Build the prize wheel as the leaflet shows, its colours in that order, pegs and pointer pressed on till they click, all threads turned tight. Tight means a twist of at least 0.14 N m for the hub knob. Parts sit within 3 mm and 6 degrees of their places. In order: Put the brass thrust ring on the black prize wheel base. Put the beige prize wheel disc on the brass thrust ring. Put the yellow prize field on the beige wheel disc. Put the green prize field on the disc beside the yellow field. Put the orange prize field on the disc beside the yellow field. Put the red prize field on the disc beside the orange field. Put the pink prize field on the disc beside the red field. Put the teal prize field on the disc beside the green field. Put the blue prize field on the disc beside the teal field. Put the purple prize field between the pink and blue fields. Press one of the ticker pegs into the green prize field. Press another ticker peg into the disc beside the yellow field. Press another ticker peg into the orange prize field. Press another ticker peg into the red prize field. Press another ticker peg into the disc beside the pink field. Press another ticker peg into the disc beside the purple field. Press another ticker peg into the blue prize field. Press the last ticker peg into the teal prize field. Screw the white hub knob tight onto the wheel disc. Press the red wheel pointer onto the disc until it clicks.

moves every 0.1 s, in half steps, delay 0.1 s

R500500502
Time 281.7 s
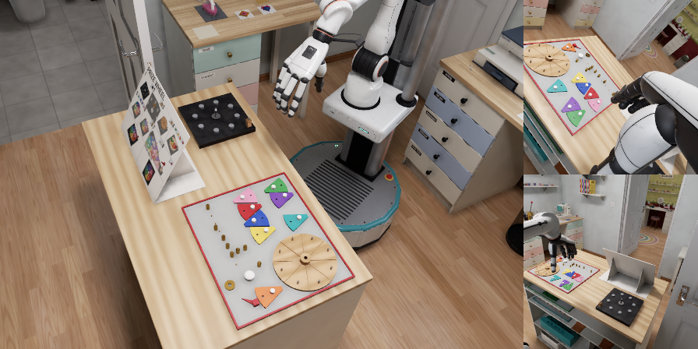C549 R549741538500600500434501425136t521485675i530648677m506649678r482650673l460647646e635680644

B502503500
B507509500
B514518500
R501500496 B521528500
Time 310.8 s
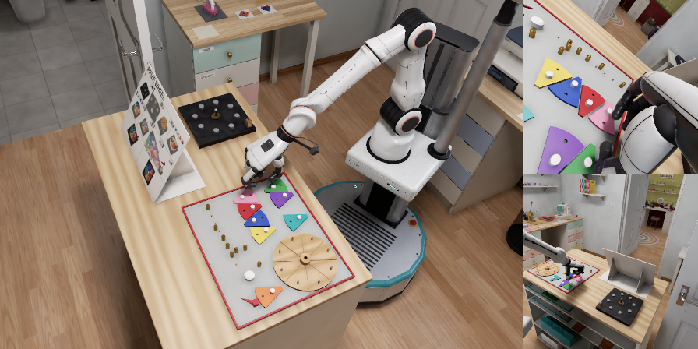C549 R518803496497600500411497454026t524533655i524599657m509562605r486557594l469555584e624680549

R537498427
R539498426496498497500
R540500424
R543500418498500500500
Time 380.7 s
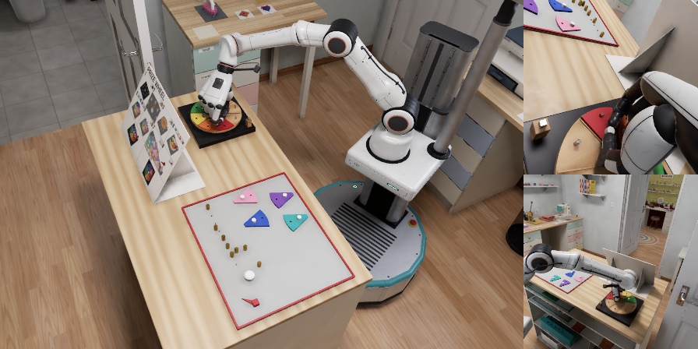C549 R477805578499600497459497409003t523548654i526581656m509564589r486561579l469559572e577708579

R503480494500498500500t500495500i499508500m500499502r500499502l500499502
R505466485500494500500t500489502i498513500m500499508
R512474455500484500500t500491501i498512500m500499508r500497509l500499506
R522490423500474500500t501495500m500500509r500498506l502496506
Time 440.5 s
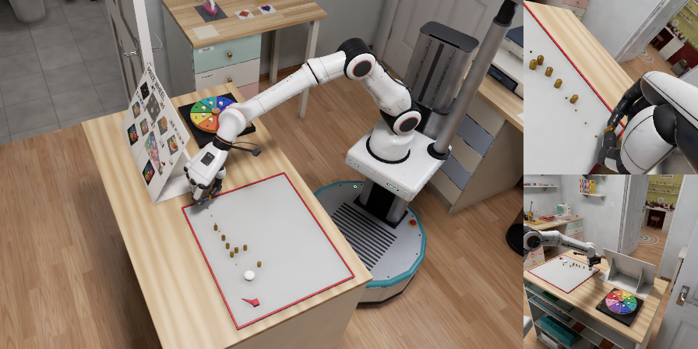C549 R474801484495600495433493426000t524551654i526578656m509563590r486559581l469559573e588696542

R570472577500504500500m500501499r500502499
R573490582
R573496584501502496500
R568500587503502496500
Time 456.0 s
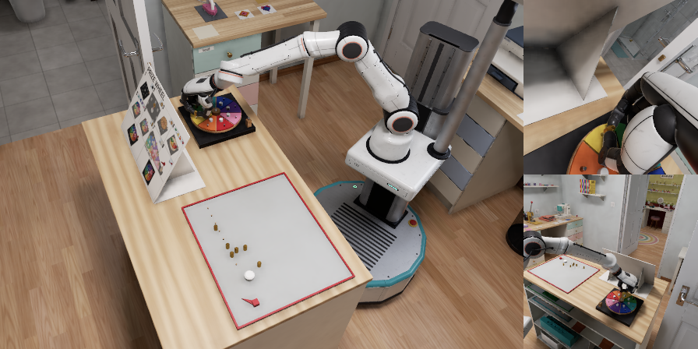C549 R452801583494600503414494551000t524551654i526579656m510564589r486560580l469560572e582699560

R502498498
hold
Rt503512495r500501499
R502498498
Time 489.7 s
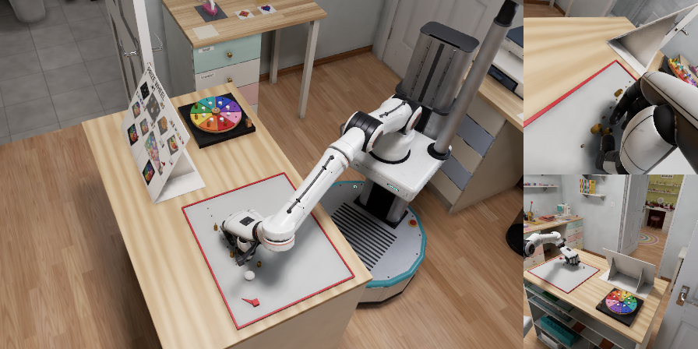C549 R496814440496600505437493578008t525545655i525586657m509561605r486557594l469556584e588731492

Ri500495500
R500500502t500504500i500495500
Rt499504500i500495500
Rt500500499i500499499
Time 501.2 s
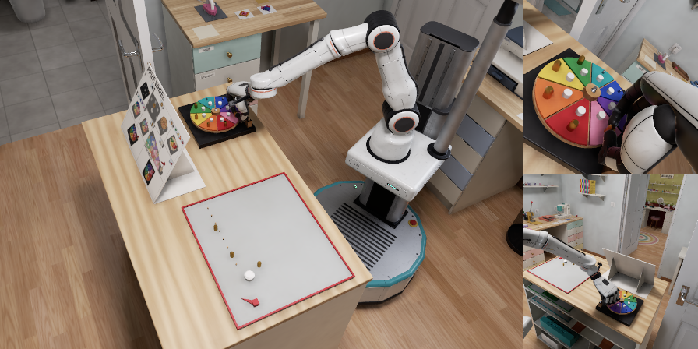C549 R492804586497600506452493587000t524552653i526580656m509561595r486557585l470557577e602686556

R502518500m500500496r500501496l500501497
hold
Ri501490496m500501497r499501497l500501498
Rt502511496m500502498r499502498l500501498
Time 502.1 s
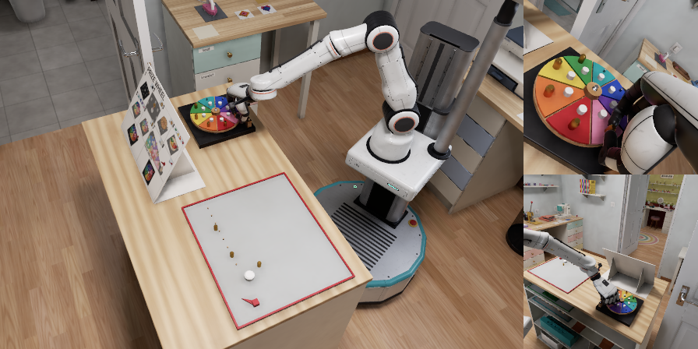C549 R492805586496600506452493587000t524552653i526580655m509563589r486559580l469559572e601687556

Rt500498500i499501500
R500498498t500498500i499502500
R500492498t500494500i499507500m500499502r500499502l501499501
R502474498t500489501i498513500m500499508r500500505l501497504
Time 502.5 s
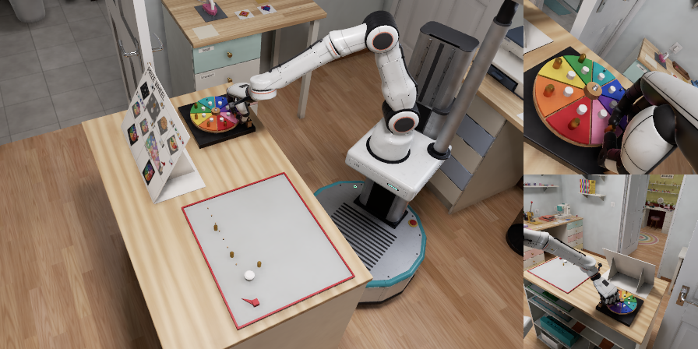C549 R492805586497600506452493587002t524549653i526582655m509562590r486559581l468559573e601687556

R502460490500498500500t500492501i498510501m500500509r500499505l502496505
R502466456500494500500i499505501m499500509r500499509l501498507
R502484419500492500500m499500507
R503496399500490498500m500500506r500500506l500500505
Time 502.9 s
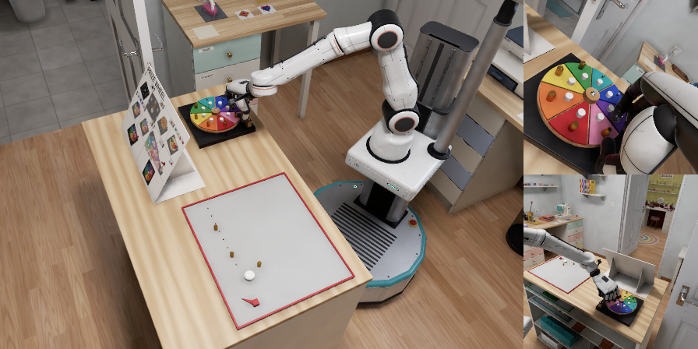C549 R492799582496600506450493586017t524540654i524593656m509562599r486557587l470555578e605685554

R502500393500490498500m500500503r500500503
R500500392500490500500m500501502r500500502l501500503
R501500391498490500500
R502500393498490500500
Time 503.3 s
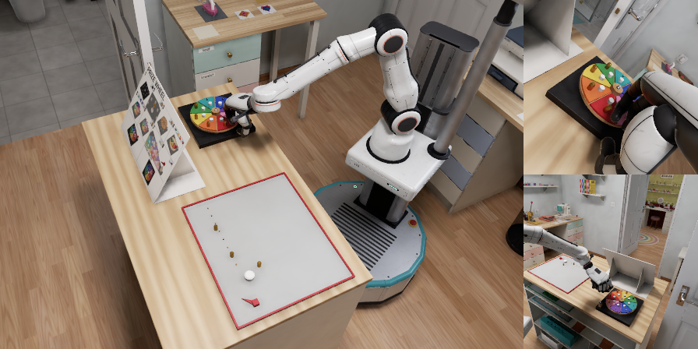C549 R492798559496600507444492582017t524540654i524593656m509561605r486557593l469555584e605685548

R502500395498490500500
R502500393496488499500
R502500393496488497500
R502500395498490500500
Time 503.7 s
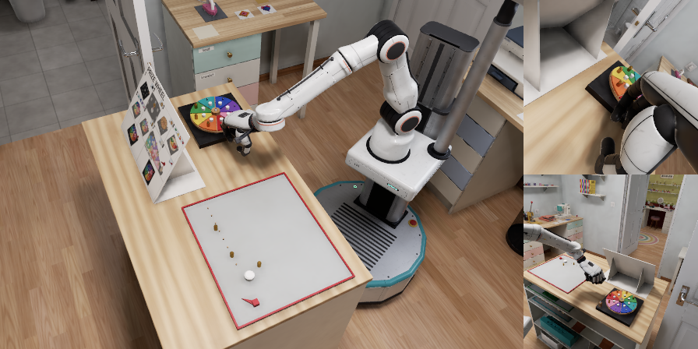C549 R492799533495600506437492577017t524540654i524593656m509562605r486557594l470556585e603687540

R502500395498490500500
R502500395498490500500
R500498394498490500500
R502500395498490500500
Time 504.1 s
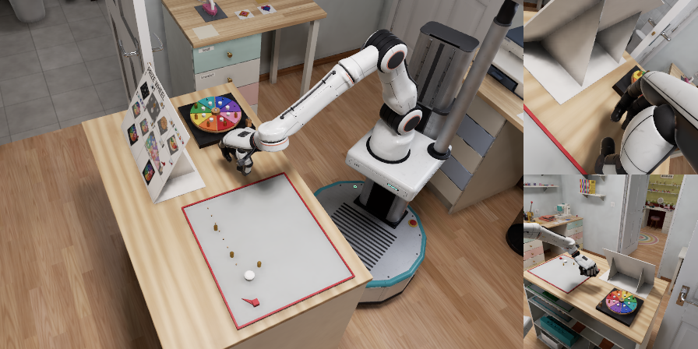C549 R492799512495600506432492573017t524540654i524593656m509562605r486557594l470556585e601690533

R502500395498488500500
R502498397498488500500
R502498395498490500500
R502500397498490500500
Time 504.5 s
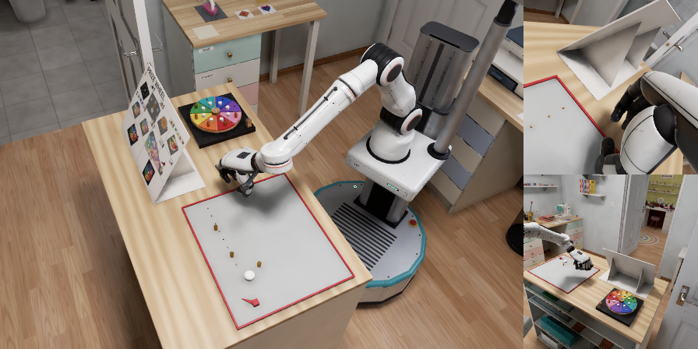C549 R492799488495600506426492567017t524540654i524593656m509562605r486557594l470556585e598695523

R502500397498488500500
R502498397498488500500
R502498397498490502500
R500500394498490502500
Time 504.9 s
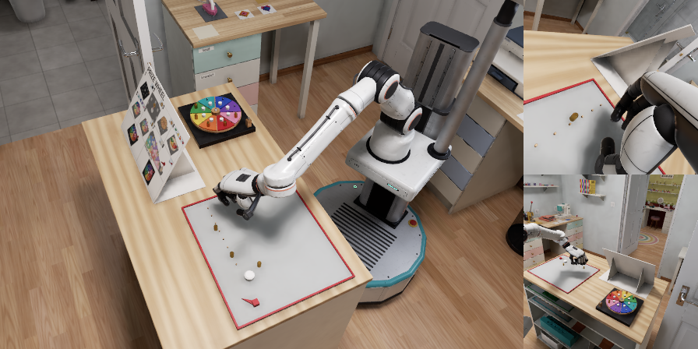C549 R493799462495600506421493561017t524540654i524593656m509562605r486557594l470556585e595705510

R499504398498490500500
R500518409496490499500
R501532425496490501500
R502540454498490502500
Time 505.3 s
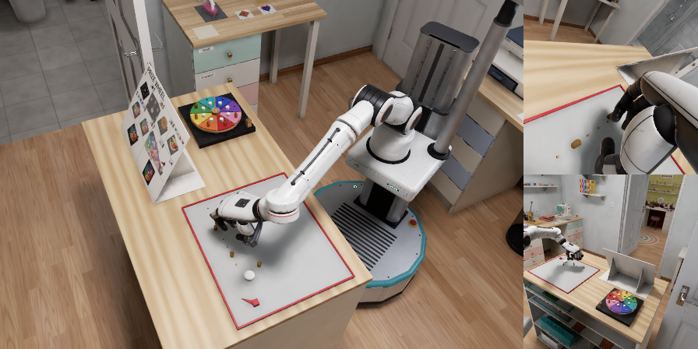C549 R493801442495600505417493556017t524540654i524593656m509562605r486557594l470556585e592715501

R499542482
R498526498498496502500
hold
hold
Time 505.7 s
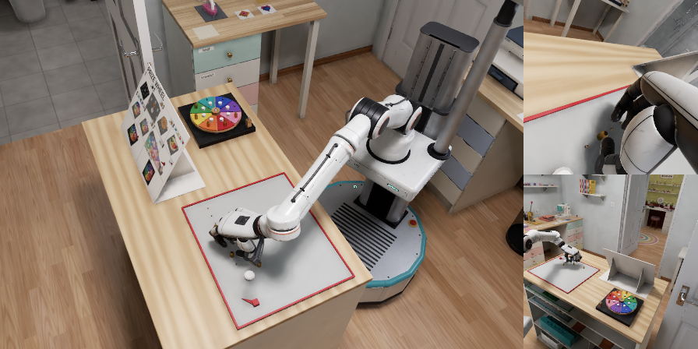C549 R493809435494600505414492551017t524540654i524593656m509562605r486557594l470556585e591721497

R502498502498500500500
hold
R500500502t500503500i500497500
R499506504t501505500i501495500
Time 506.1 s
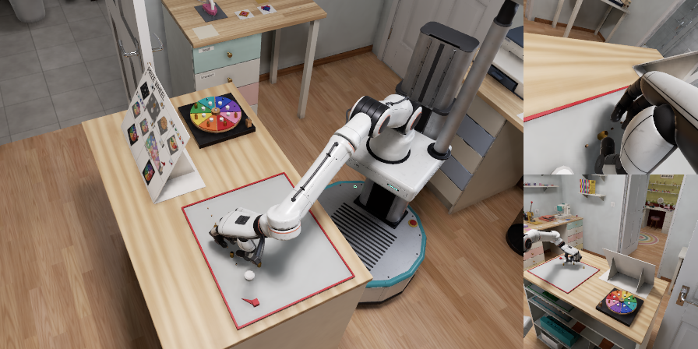C549 R493809435494600504414493551017t524540654i524593656m509562605r486557594l470556585e591720497

R501514504t501504501
R501522504t500503501i500495500
R502524502i500495500
R500520502t500502500i500495500
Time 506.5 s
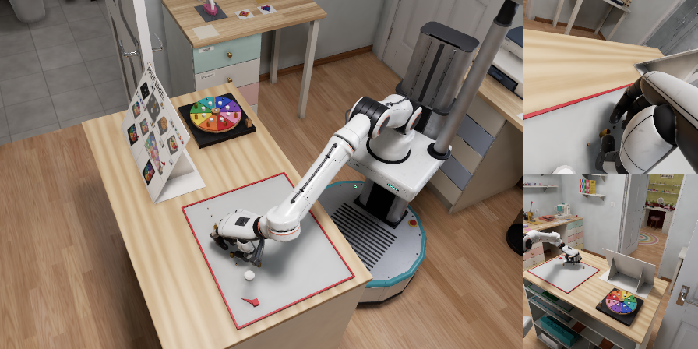C549 R493812435494600504414493551010t524544655i525589657m509562605r486557594l470556585e591721497

R500510502t500503500i501495500
R502504502t500504500i501495500
Rt500504500i501495500
Rt500504500i500495500
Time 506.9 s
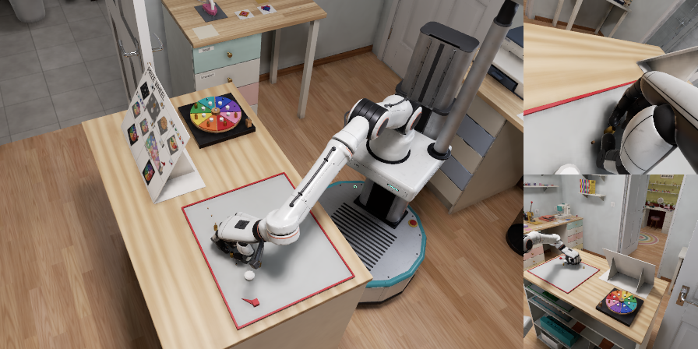C549 R493815436494600504414493551004t524547655i526583657m509562605r486557594l470556585e591722496

Rt500504500i500495500
Rt500502498i500497498
Rt501506496i501493495m500500496r500501497l500500497
Rt501510494i502489493r500500496l501500496
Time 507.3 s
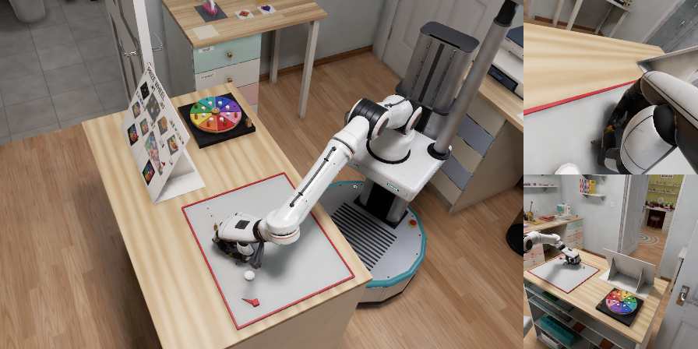C549 R493815436494600504414493551000t524549655i526580657m509562605r486557594l470556585e591722496

Rt502511495m500500495r500500496
Rt501512495i502489495m500500495r500500496l501501496
Rt502512495r500500496
Ri502489495m500500496r500501496l501501497
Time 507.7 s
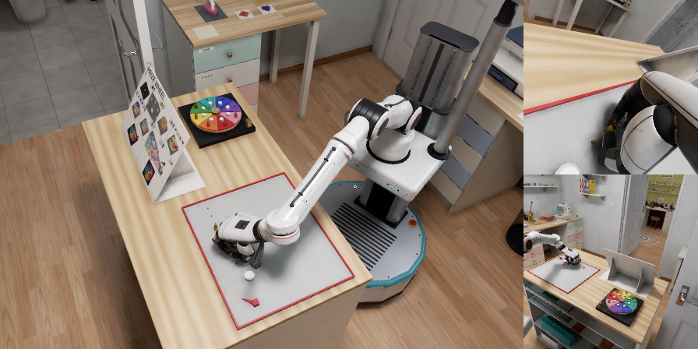C549 R493815436494600504414493551000t524550654i526579656m509562600r486557589l470556580e591722496

Rm500500496r500501496l500501497
R500496502
R499496504m500500496r500501496l500501497
Rm500500496r499501496l500501497
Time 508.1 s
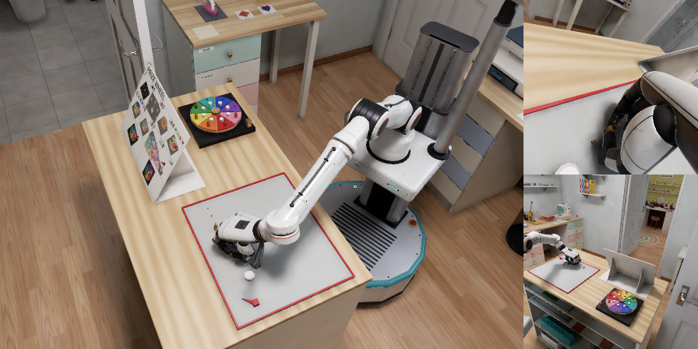C549 R493815436494600504414493551000t524551654i526578656m509562594r486558584l470557576e591722496

hold
Rm500501497r499502498l500501498
hold
R500496502
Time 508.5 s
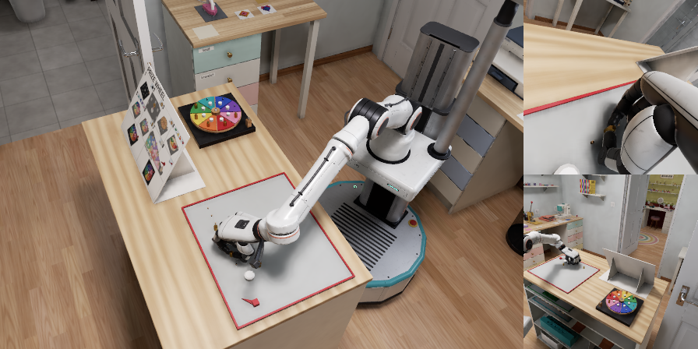C549 R493815436494600504414493551000t524550654i526578656m509563590r486559580l469559573e591722497

R500492502m500501499r500502499
R502482502
R502472502
R501462504
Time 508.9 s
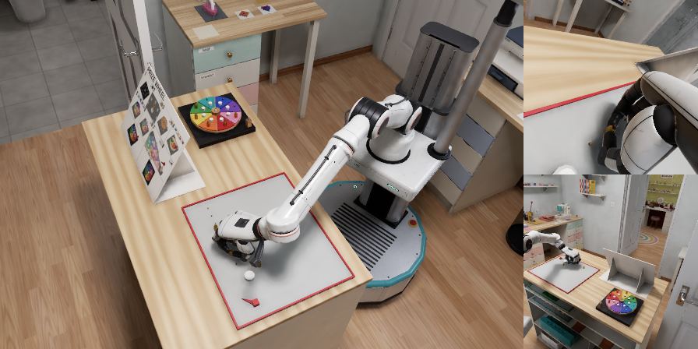C549 R493812436494600504414493551000t524551654i526578656m509564589r486561580l469559572e591721497

R501454508
R499448528
R498446559
R498454583
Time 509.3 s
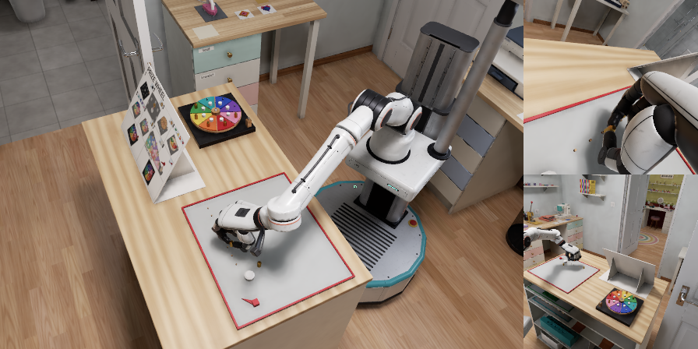C549 R492803440494600504414493551000t524551654i526578656m509564588r486561580l469559572e592716500

R499470601
R499486609
R499494609
R499496609
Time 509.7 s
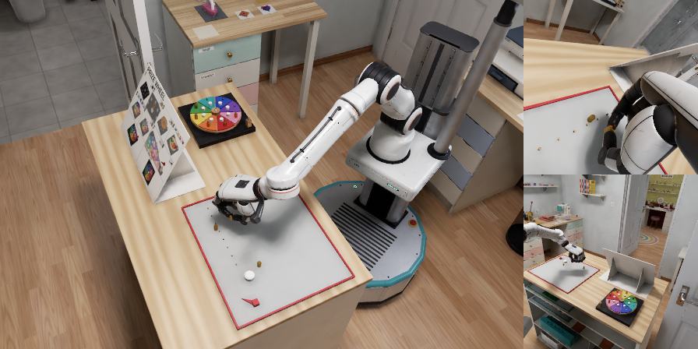C549 R492798465494600503414493551000t524551654i526578656m509564588r486561580l469559572e598699516

R500498608
R500498608
R499498609
R500496608502502500500
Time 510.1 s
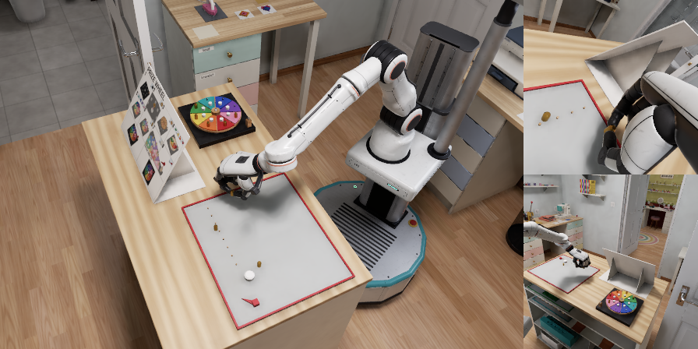C549 R491798486494600503414494551000t524551654i526578656m509564588r486561580l469559572e601693526

R499496609
R498498607
R499498609
R499498609
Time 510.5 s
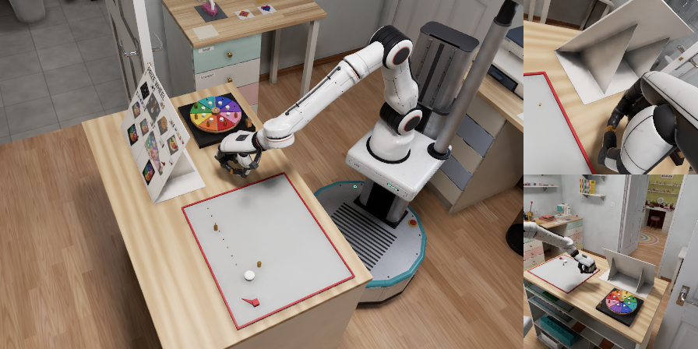C549 R491798513495600503414494551000t524551654i526578656m509564588r486561580l469559572e606686539

R499498611
R499498609
R501496610
R501498610
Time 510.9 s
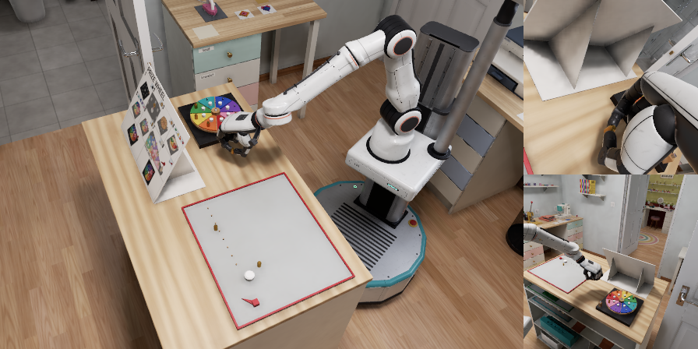C549 R490798534495600503414494551000t524551654i526578656m509564588r486561580l469559572e609684545

R499498609
R498498605
R500496608
R499498609
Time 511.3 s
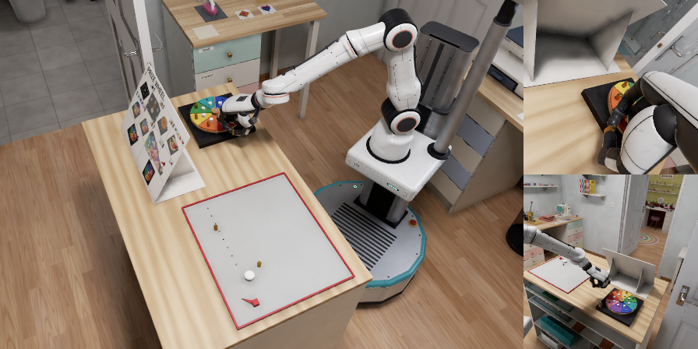C549 R490798558495600503414494551000t524551654i526578656m509564588r486561580l469559572e612682552

R499498609
R500498608
R500496608
R500498606
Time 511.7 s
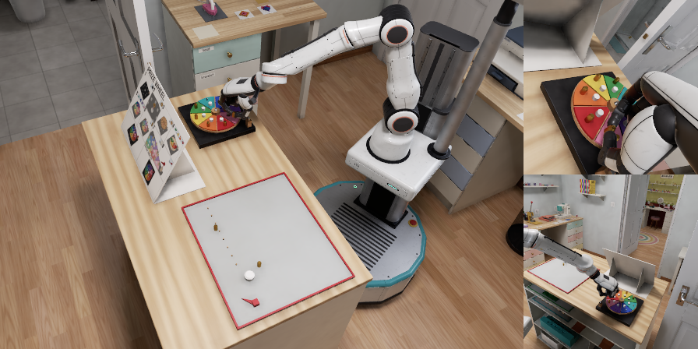C549 R490798582495600503414494551000t524551654i526578656m509564588r486561580l469559572e612682558

R499498599
R500506579
R501518551
R502520525
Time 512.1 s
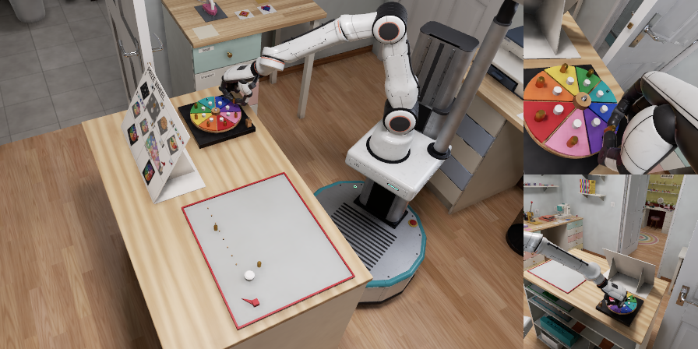C549 R489800602495600503414494551000t524551654i526578656m509564588r486561580l469559572e608684564

R501510508
hold
hold
R502496498502500502500
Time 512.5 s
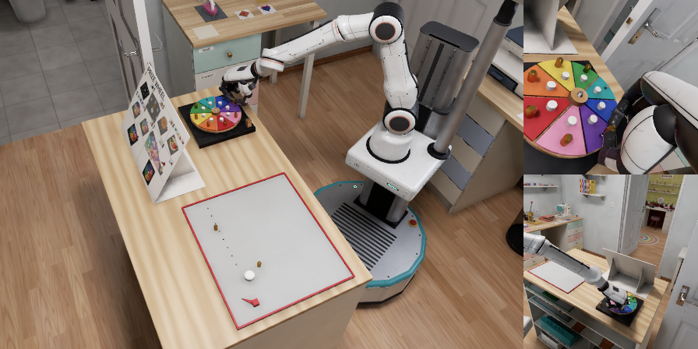C549 R489801603495600503414494551000t524551654i526578656m509564588r486561580l469559572e608684565

Rt502511496i502488493
hold
hold
hold
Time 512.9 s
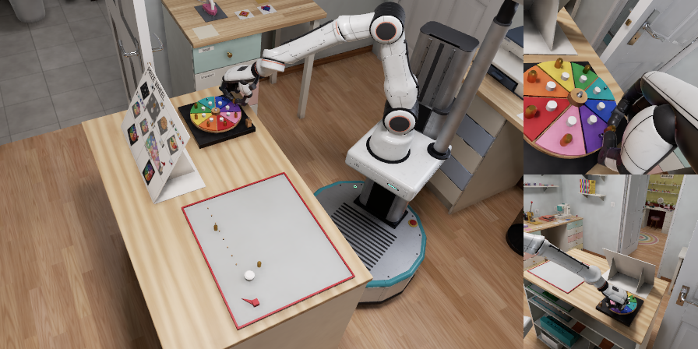C549 R489801603494600504414493551000t524551654i526578656m509564588r486561580l469559572e608684565

hold
R501500496
hold
hold
hold
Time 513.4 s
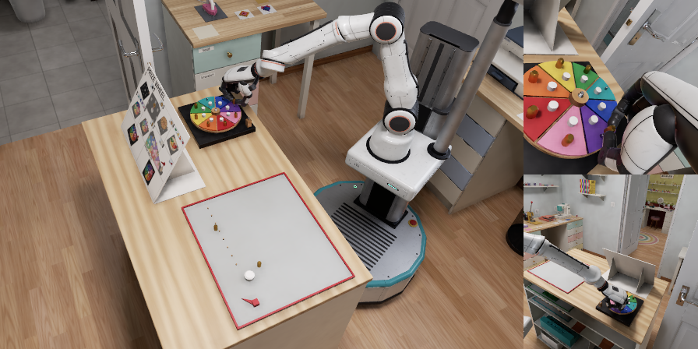C549 R489802603494600504414493551000t524551654i526578656m509564588r486561580l469559572e608684565

R505498497
R507500495
R505502495
R503506496
R502506498
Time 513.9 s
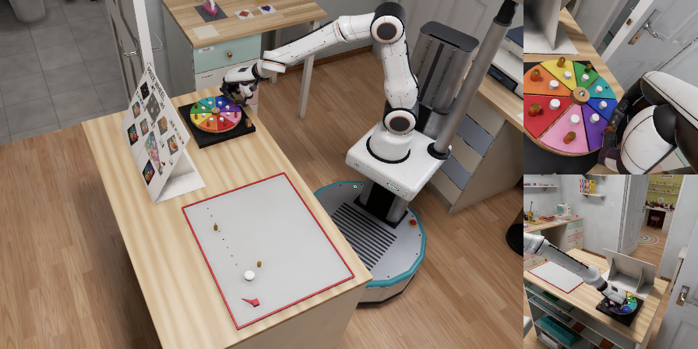C549 R490802602494600504414493551000t524551654i526578656m509564588r486561580l469559572e608684564

R502504500
R502504502
R500504502
R500506500
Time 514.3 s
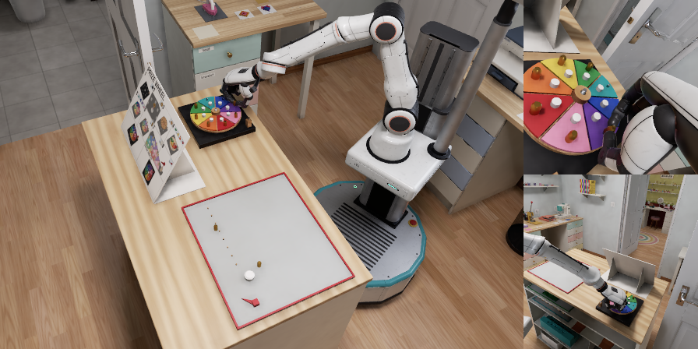C549 R490803602494600504414493551000t524551654i526578656m509564588r486561580l469559572e607684564

R502506498
hold
hold
R502506498
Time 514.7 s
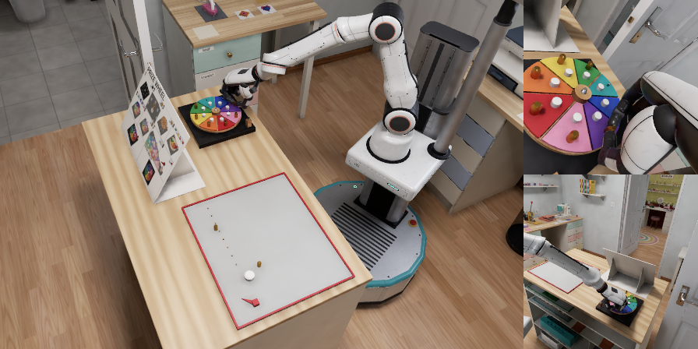C549 R490804603494600504414493551000t524551654i526578656m509564588r486561580l469559572e607685565

hold
R502506498
hold
hold
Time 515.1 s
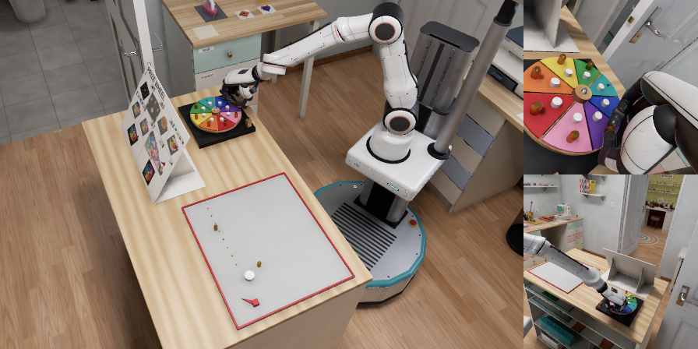C549 R490804602493600504414492551000t524551654i526578656m509564588r486561580l469559572e607685565

R502510498
R502516498
R502520498
R504520499
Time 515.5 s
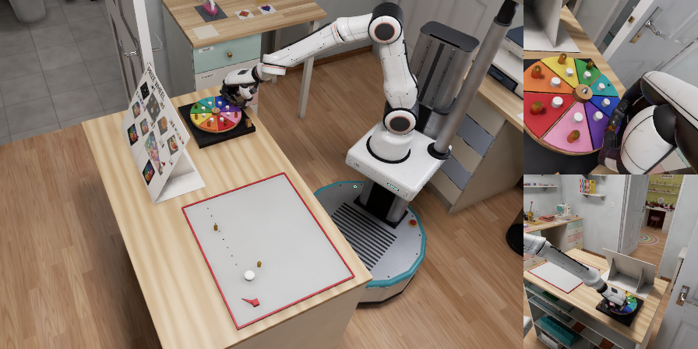C549 R489805602493600504414492551000t524551654i526578655m509564588r486561580l469559572e606685565

R504518499
R504512499500500498500
hold
hold
